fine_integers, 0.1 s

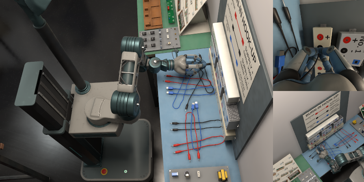R 604 269 91, 98 6 -17, 17 -70 69, 0, tips 0 -6 158, 8 0 157, 0 12 158, -9 0 159. Base. Camera 469 -580 1377, -15 48 -87, 99 3 -16
60385,26874,9104,19244,8688,16596,0,0,-645,15804,774,0,15745,0,1186,15790,-887,0,15852,0,0,0

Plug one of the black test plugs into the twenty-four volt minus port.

61509,26719,8972,19267,8662,16577,0,0,2668,13262,-3570,0,11723,0,-3453,11825,3747,0,11679,0,0,0
